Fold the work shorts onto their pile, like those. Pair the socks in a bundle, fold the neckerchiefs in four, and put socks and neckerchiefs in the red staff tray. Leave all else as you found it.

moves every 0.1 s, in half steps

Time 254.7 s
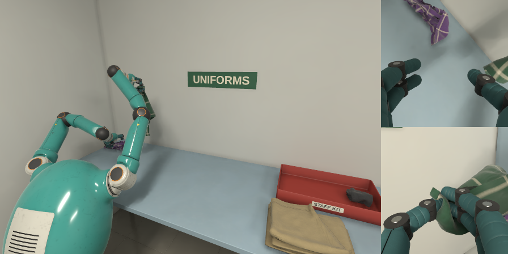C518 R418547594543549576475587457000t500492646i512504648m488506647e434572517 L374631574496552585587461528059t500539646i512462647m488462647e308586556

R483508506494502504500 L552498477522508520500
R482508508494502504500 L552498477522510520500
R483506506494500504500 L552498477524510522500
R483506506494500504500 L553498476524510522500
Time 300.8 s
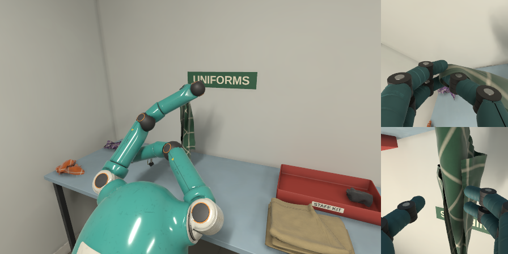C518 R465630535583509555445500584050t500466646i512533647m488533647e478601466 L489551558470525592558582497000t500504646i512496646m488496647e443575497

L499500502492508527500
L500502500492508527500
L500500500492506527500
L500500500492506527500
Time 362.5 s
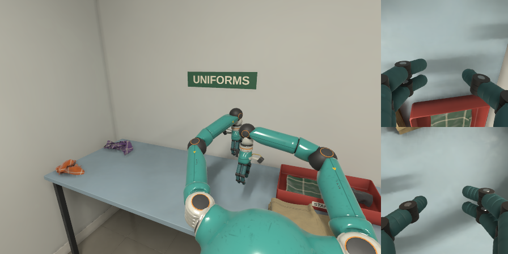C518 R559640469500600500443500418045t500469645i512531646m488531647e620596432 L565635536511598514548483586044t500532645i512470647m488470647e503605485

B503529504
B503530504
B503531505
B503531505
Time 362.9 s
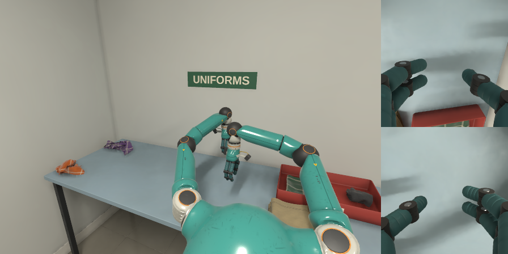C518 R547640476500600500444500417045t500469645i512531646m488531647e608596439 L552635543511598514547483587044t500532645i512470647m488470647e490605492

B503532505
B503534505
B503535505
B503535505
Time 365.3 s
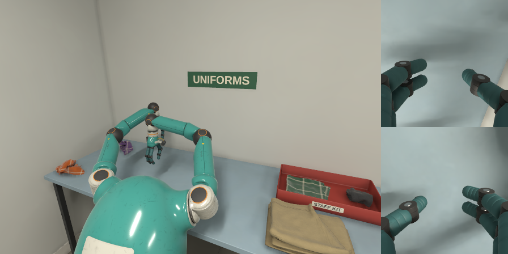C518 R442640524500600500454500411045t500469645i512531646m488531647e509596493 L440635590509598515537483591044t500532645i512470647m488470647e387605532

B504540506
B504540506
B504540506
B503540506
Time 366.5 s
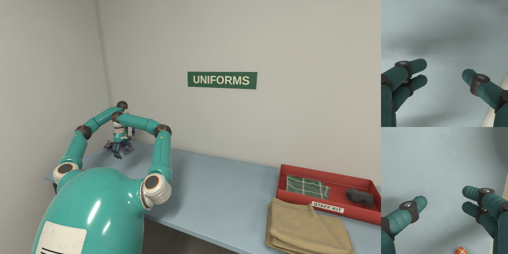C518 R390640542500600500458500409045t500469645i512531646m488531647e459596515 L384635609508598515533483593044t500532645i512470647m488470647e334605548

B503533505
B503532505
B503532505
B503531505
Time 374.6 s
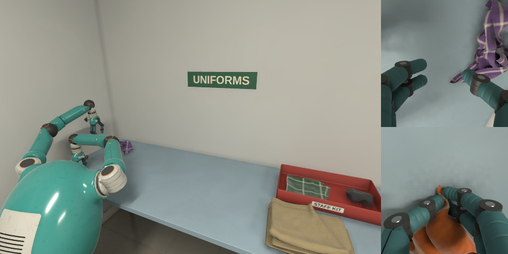C518 R309682565500600500471500404000t500492646i512506647m488505648e379620540 L322635626507598516527483595044t500532645i512470647m488470647e275605562

Rt500506498i500495498m500494498
R500506500t500512494i500490495m500489495
Rt500517491i500487493m500486493
Ri500486494m500485493
Rt500517492i500487494
hold
hold
hold
hold
hold
hold
R500506500
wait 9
R500504500
hold
hold
R504486500
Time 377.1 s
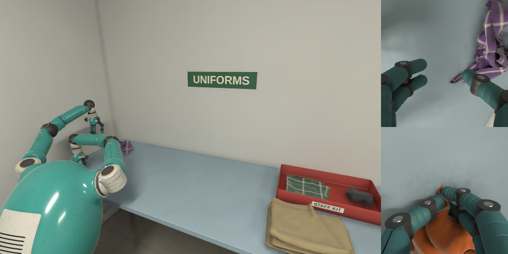C518 R309681565500600500471500404000t500493647i512505648m488504648e379620540 L321635626507598516527483595044t500532645i512470647m488470647e275605562

R508464501
R514438501
R520420504502502501500
R528416505508502497500
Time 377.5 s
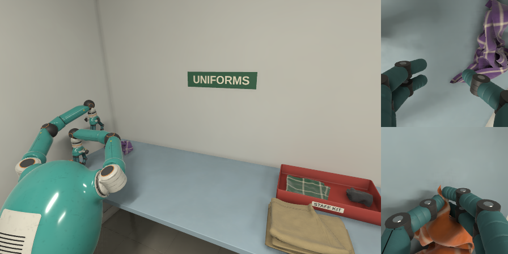C518 R311672566500600500471500404000t500493647i512505648m488504648e382615539 L321635626507598516527483595044t500532645i512470647m488470647e275605562

R536418506513500494500e523440492
R542420503516500493500e532438489
R547424506516500493500e537446489
R551428507516500493500e539452489
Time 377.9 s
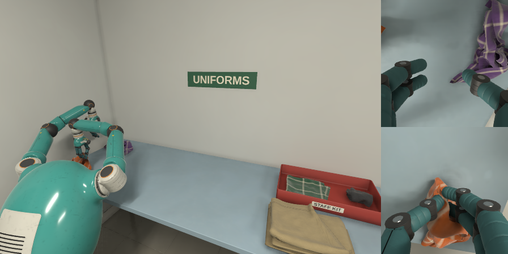C518 R320652567504599511471512405000t500493647i512505648m488504648e389602537 L321635626507598516527483595044t500532645i512470647m488470647e275605562

R555430509516500493500e539454488
R557428509516500493500e540454486
R553438508514500492500e538462485
R533460504
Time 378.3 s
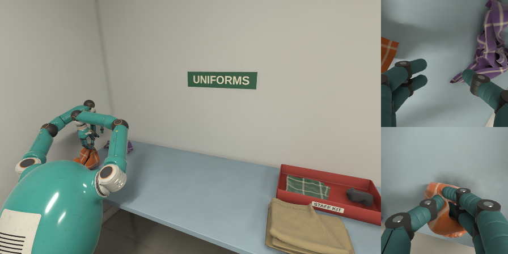C518 R332637569509597523472524407000t500493647i512505648m488504648e398593534 L322635626507598516527483595044t500532645i512470647m488470647e275605562

hold
hold
hold
hold
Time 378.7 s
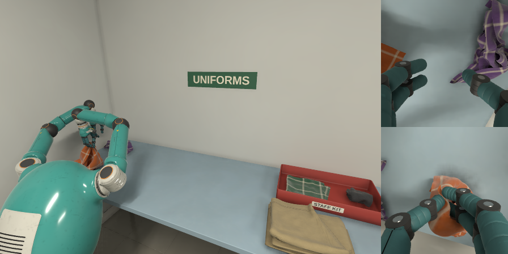C518 R334636570510597523472525407000t500493647i512505648m488504648e398592534 L321635626507598516527483595044t500532645i512470647m488470647e275605562

hold
hold
hold
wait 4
R523468507510500497500
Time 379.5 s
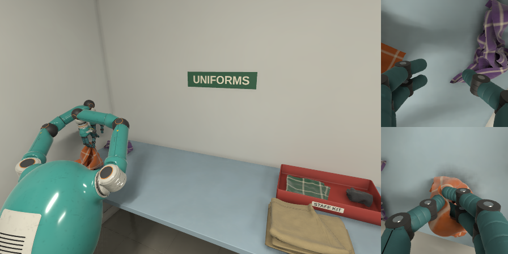C518 R334636570510597523472525407000t500493647i512505648m488504648e398592534 L321635626507598516527483595044t500532645i512470647m488470647e275605562

R545438511517500494500
R554424510519500495500
R552428510517500494500
R551428512520498493500e537462472
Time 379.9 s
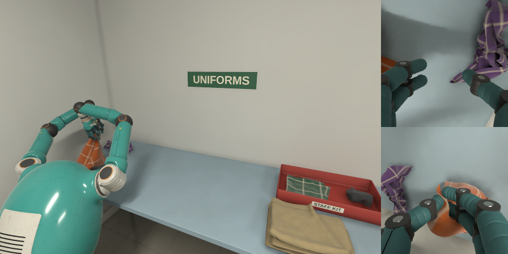C518 R344621572514592536473538412000t500493647i512505648m488504648e406585530 L322635626507598516527483595044t500532645i512470647m488470647e275605562

R551428513522498494500e538462470
R552428514521498495500e537468472
R552430514521498495500
R552430514522498494500
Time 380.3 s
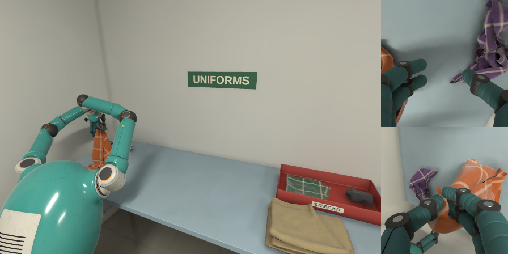C518 R356605576516585550476553418000t500493647i512505648m488504648e414578524 L321635626507598516527483595044t500532645i512470647m488470647e275606562

R551430513522498494500
R550430515521498495500
R551430518521498495500
R550430520521500495500e527482474
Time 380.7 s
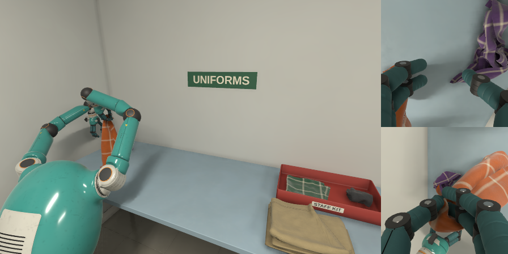C518 R365592579518576562480565426000t500493647i512505648m488504648e421574519 L321635626507598516527483595044t500532645i512470647m488470647e275605562

R548428521522500494500e524482473
R545428522522498494500e522486476
R543428521524498494500e522496487
R544428524526498493500e524504494
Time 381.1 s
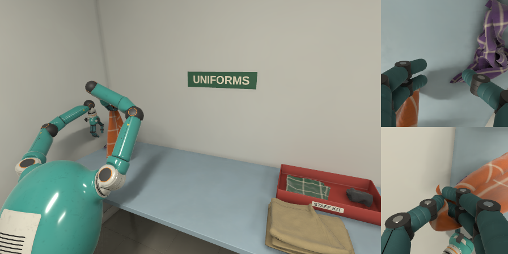C518 R375576584520564574483576438000t500493647i512505648m488504648e426571514 L321635626507598516527483595044t500532645i512470647m488470647e275605562

R544430526528496494500e523510501
R541430527528496494500e522514504
R541428527529498492500e518516509
R541428527529498492500e517512507
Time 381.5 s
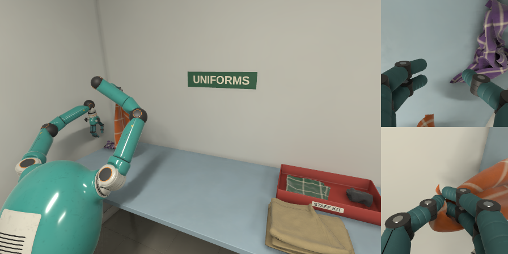C518 R386557591521545587490590457000t500493647i512505648m488504648e430574515 L321635626507598516527483595044t500532645i512470647m488470647e275605562

R538430528528496494500e514514508
R535436527526496493500e511516511
R529446524524498494500e506516513
R521458519519498497500e505512510
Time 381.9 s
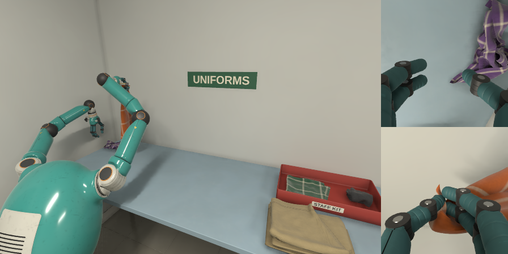C518 R393543597520526594495596474000t500493647i512505648m488504648e432577517 L321635626507598516527483595044t500532645i512470647m488470647e275605562

R514470514512500498500e501510509
R506484507507500498500
hold
hold
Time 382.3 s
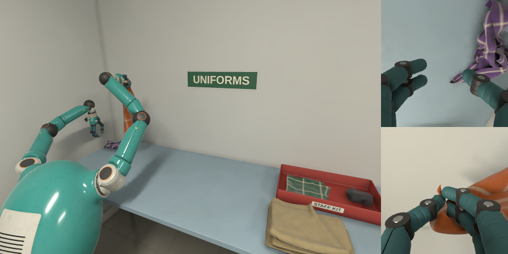C518 R395539598520521596496598480000t500493647i512505648m488504648e432578518 L321635626507598516527483595044t500532645i512470647m488470647e275605562

hold
hold
hold
hold
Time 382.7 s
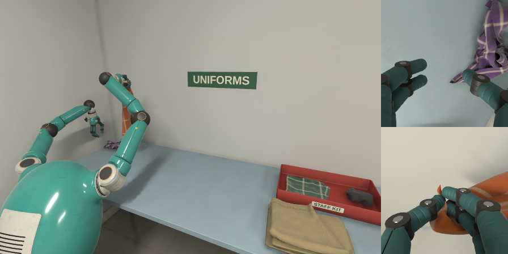C518 R395539598520520596496598480000t500493647i512505648m488504648e432578518 L321635626507598516527483595044t500532645i512470647m488470647e275605562

hold
hold
hold
hold
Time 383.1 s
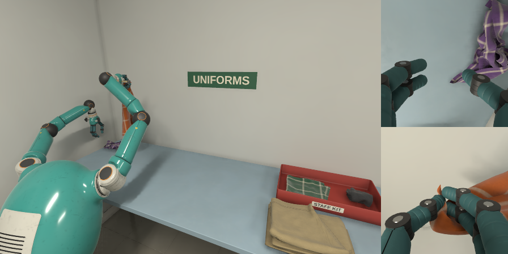C518 R395539598520520596496598480000t500493647i512505648m488504648e432578518 L321635626507598516527483595044t500532645i512470647m488470647e275605562

hold
hold
hold
hold
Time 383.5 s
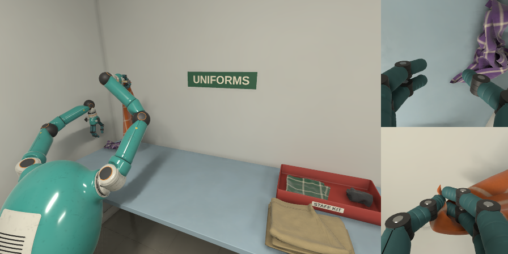C518 R395539598520520596496598480000t500493647i512505648m488504648e432578518 L321635626507598516527483595044t500532645i512470647m488470647e275605562

hold
hold
hold
hold
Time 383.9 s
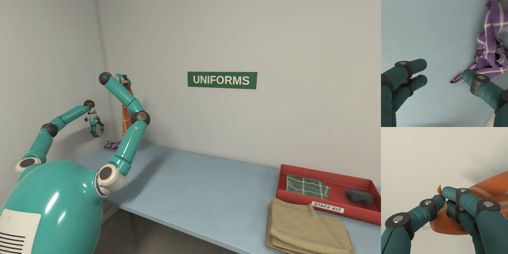C518 R395539598520520596496598480000t500493647i512505648m488504648e432578518 L321635626507598516527483595044t500532645i512470647m488470647e275605562

hold
hold
hold
hold
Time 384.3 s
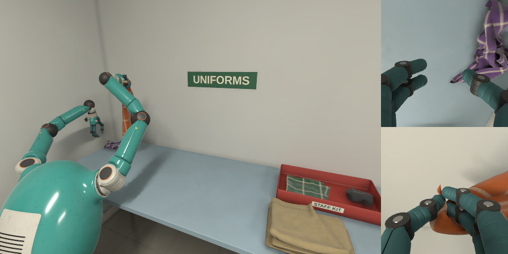C518 R395539598520520596496598480000t500493647i512505648m488504648e432578518 L321635626507598516527483595044t500532645i512470647m488470647e275605562

hold
hold
hold
hold
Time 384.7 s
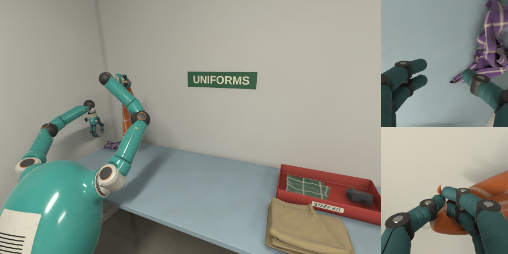C518 R395539598520520596496598480000t500493647i512505648m488504648e432578518 L321635626507598516527483595044t500532645i512470647m488470647e275605562

hold
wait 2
B500499500
B500497499
B499494498
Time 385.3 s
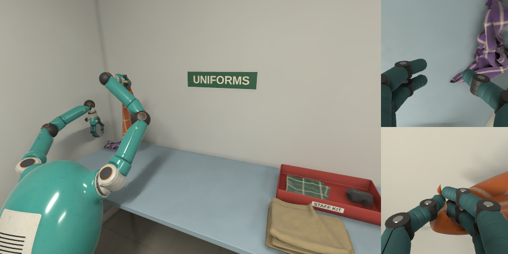C518 R395539598520520596496598480000t500493647i512505648m488504648e433578518 L322635626508598516527483595044t500532645i512470647m488470647e275605562

B499491496
B499488495
R503500499 B498485495
B498483494
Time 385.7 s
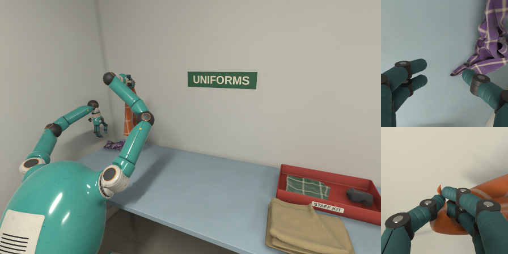C518 R403539596522520595496598480000t500493647i512505648m488504648e439578515 L330635624508598516529483594044t500532645i512470647m488470647e281605561

B498480493
B498477492
B497475491
B497473490
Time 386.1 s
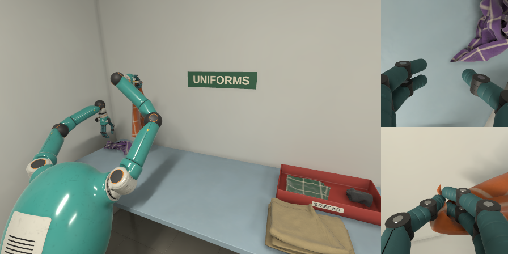C518 R415539592524520595495598480000t500493647i512505648m488504648e449578510 L342635622508598515531483594044t500532645i512470647m488470647e293605560

B496471489
B496469488
B496467488
B496465487
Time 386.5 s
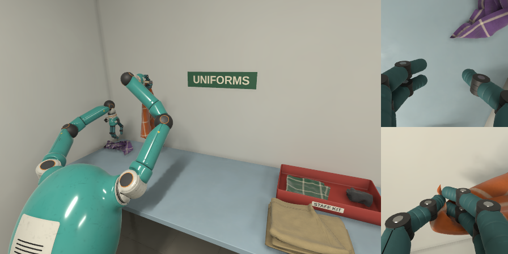C518 R435539583527520594495598480000t500493647i512505648m488504648e464578502 L364635616509598515534483592044t500532645i512470647m488470647e310605557

B496464487
B496463486
B496462486
B496461486
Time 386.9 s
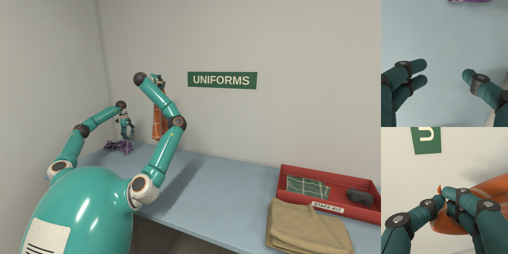C518 R456539574531520593494598481000t500493647i512505648m488504648e482578492 L386635610509598515538483591044t500532645i512470647m488470647e330605553

B495461486
B495461485
B495461485
B495460486
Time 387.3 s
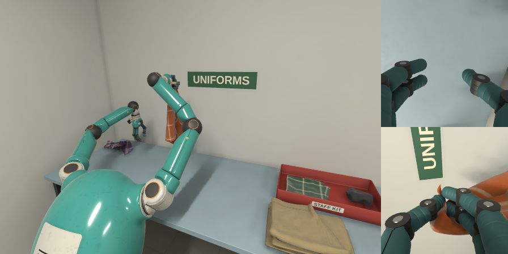C518 R478539563535520591493598481000t500493647i512505648m488504648e499578480 L410635603510598514542483589044t500532645i512470647m488470647e350605548

B496461486
B496462486
B496463486
B495463486
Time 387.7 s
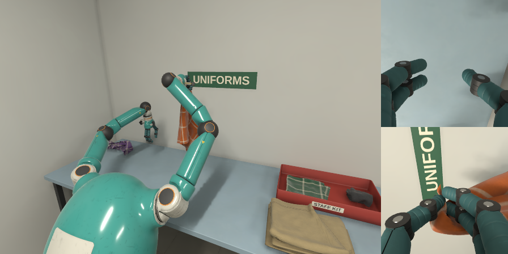C518 R498539552539520590492598481000t500493647i512505648m488504648e517578468 L432635594510598514546483587044t500532645i512470647m488470647e371605542

B496464487
B496466488
R499500502 B496468488
B496470488
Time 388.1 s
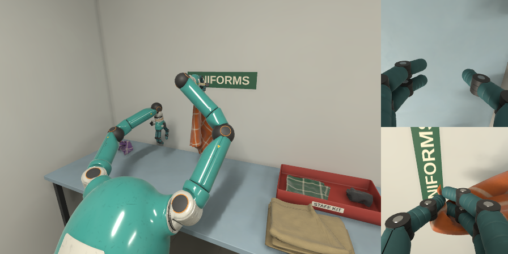C518 R516539542543520588491598481000t500493647i512505648m488504648e531578456 L451635586511598513549483585044t500532645i512470647m488470647e388605536

B497472489
B497474491
B498476492
B498478492
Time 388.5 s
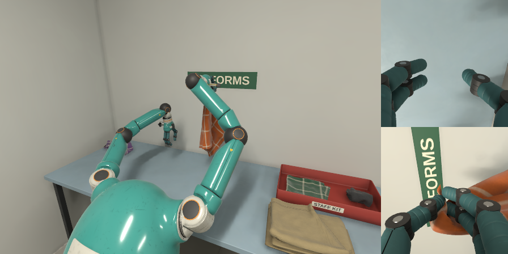C518 R529539533545520587491598482000t500493647i512505648m488504648e542578447 L466635579511598513552483584044t500532645i512470647m488470647e402605531

B498481493
B498484494
B498487495
B499489496
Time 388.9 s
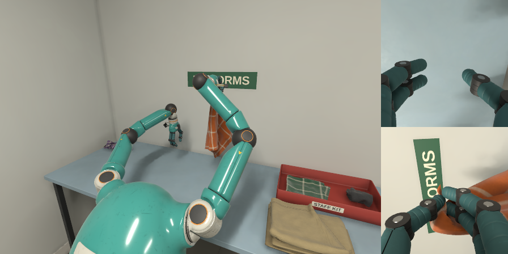C518 R536539528546520586490598482000t500493647i512505648m488504648e549578441 L474635575511598513553483583044t500532645i512470647m488470647e410605528

B499492497
B500495498
hold
hold
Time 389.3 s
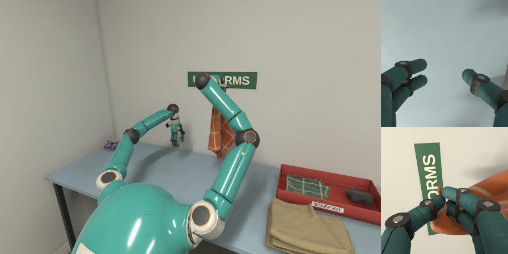C518 R539539526547520586490598482000t500493647i512505648m488504648e552578439 L477635574512598513553483583044t500532645i512470647m488470647e413605527

hold
hold
hold
hold
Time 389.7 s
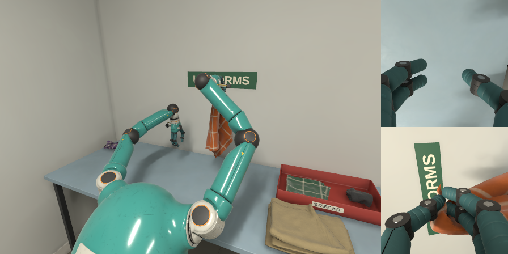C518 R539539526547520586490598482000t500493647i512505648m488504648e552578439 L477635574512598513553483583044t500532645i512470647m488470647e413605527

hold
hold
hold
hold
